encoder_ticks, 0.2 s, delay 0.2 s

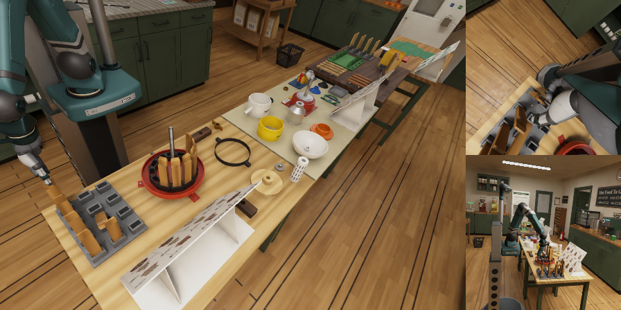R joints 44 13 126 41 137, 361 -279 976, 60 -1 -80, -80 2 -60, 20, tips 15 28 126, 23 62 91, 5 63 94. Torso joints 649. Base. Camera 989 -294 1585, -38 59 -71, 75 65 13
2554,2200,3477,2516,3605,20,15,28,126,23,62,91,5,63,94,649,0,0,2048

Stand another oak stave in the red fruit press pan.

2554,2200,3477,2515,3605,6,16,42,124,23,62,92,5,63,94,649,0,0,2048
